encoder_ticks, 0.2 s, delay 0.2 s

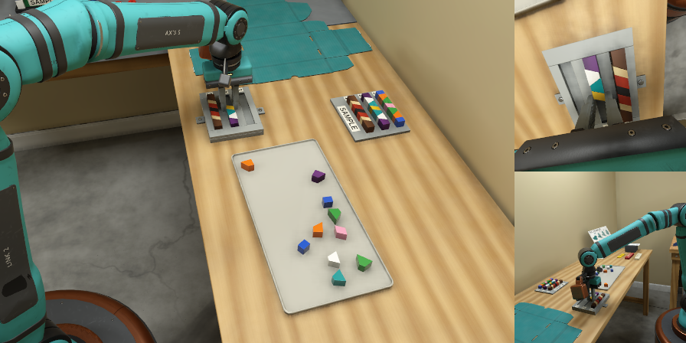R joints -17 9 102 0 68 -49, 703 199 33, 0 0 -100, -92 40 0, 18. Camera 215 -580 758, 41 55 -73, 80 -60 0
1853,2155,3210,2049,2822,1485,18

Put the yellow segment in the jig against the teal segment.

1853,2156,3209,2049,2823,1485,33
